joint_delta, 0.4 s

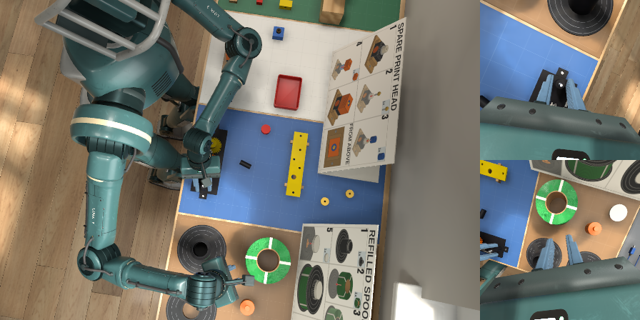R joints -9 61 32 106 75 -99 153, 378 -488 172, 29 17 -94, 50 -87 0, 24. L joints 60 -15 -99 91 -133 67 34, 245 -252 38, 9 -44 -89, -98 -21 1, 26. Torso joints 372. Base. Camera 382 -445 1368, -3 22 -98, 99 16 1

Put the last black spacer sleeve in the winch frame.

L538494534529539543490500 B500500500
